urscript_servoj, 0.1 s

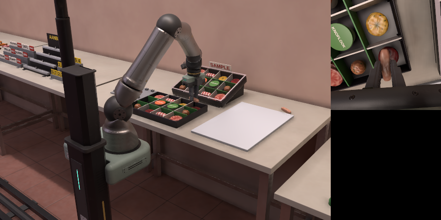R joints 34 32 46 106 -28 54 -55, 529 12 79, 0 0 -100, 99 -17 0, 17. Torso joints 487. Base. Camera -831 -1109 762, 66 64 -39, 69 -72 -3
servoj([0.5953, 0.5516, 0.8043, 1.8585, -0.4890, 0.9366, -0.9664])
rq_move(215)
set_torso([0.487])
set_base([0.000, 0.000, 0.0000])

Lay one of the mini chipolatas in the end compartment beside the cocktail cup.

servoj([0.5202, 0.5349, 0.8532, 1.9036, -0.5016, 0.9269, -0.8945])
rq_move(219)
